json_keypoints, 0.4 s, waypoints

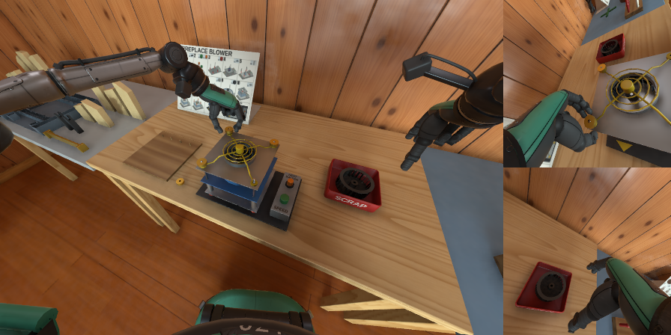R 438 -322 228, 0 0 -100, 82 -57 0, 96, tips 15 -12 123, 23 106 124, 6 106 126, -10 40 66, -22 39 60. L 576 113 167, 1 1 -100, -32 95 1, 33, tips 15 -22 124, 24 -71 125, 6 -71 125, -10 -41 63, -21 -39 58. Base. Head 4 41. Camera 142 6 482, 66 5 -75, 7 -100 -1
{"right": {"points": [438.2, -322.2, 347.6, 390.1, -289.3, 227.8, 485.3, -355.4, 227.5], "thumb": [15.4, -12.3, 123.0], "index": [23.4, 106.0, 124.1], "middle": [6.1, 106.2, 125.5], "ring": [-9.9, 40.1, 65.9], "little": [-21.5, 38.7, 59.8]}, "left": {"points": [574.2, 111.4, 286.6, 567.2, 138.2, 166.9, 584.2, 87.5, 166.5], "thumb": [15.0, -22.5, 124.2], "index": [23.5, -70.9, 124.9], "middle": [6.4, -71.0, 125.5], "ring": [-9.8, -41.0, 63.4], "little": [-21.3, -38.7, 58.2]}, "base": [0.0, 0.0, 0.000], "head": [0.070, 0.717]}

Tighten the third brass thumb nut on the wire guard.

{"right": {"points": [438.4, -322.2, 347.7, 390.3, -289.4, 227.8, 485.6, -355.5, 227.6], "thumb": [15.5, -12.4, 123.2], "index": [23.4, 106.0, 124.2], "middle": [6.0, 106.7, 125.5], "ring": [-9.9, 40.0, 65.9], "little": [-21.3, 38.6, 59.8]}, "left": {"points": [572.8, 111.6, 288.3, 552.1, 125.5, 167.9, 597.8, 97.5, 168.7], "thumb": [15.2, -21.6, 123.9], "index": [23.5, -71.0, 124.9], "middle": [6.4, -71.6, 125.7], "ring": [-9.8, -41.0, 65.4], "little": [-20.9, -38.8, 59.2]}, "base": [0.1, 0.0, 0.000]}
